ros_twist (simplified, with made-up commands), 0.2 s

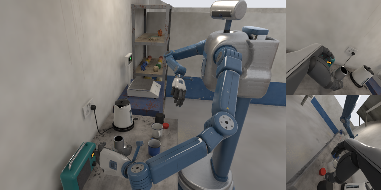R 350 125 202, 20 28 -94, -20 95 24, 83, tips 21 14 176, 34 119 178, 9 119 178, -14 58 94, -31 56 85. L 654 739 248, 16 -91 -39, -99 -16 -4, 104, tips 21 -3 177, 30 -129 178, 5 -129 178, -18 -129 173, -40 -139 150. Camera 406 1387 869, 15 -89 -44, -98 -17 0

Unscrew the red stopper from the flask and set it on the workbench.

right_twist: {linear: {x: -0.002, y: 0.000, z: 0.001}, angular: {x: 0.00, y: 0.00, z: 0.00}}
right_gripper: {position: 0.084}
right_thumb: {thumb_x: 0.000, thumb_y: 0.000, thumb_z: 0.000}
right_index: {index_x: 0.000, index_y: 0.000, index_z: 0.000}
right_middle: {middle_x: 0.000, middle_y: 0.000, middle_z: 0.000}
right_ring: {ring_x: 0.000, ring_y: 0.000, ring_z: 0.000}
right_little: {little_x: 0.000, little_y: 0.000, little_z: 0.000}
left_twist: {linear: {x: -0.014, y: 0.077, z: 0.132}, angular: {x: 0.47, y: 0.10, z: -0.01}}
left_gripper: {position: 0.104}
left_thumb: {thumb_x: 0.000, thumb_y: 0.000, thumb_z: 0.000}
left_index: {index_x: 0.000, index_y: 0.000, index_z: 0.000}
left_middle: {middle_x: 0.000, middle_y: 0.000, middle_z: 0.000}
left_ring: {ring_x: 0.000, ring_y: 0.000, ring_z: 0.000}
left_little: {little_x: 0.000, little_y: 0.008, little_z: 0.005}
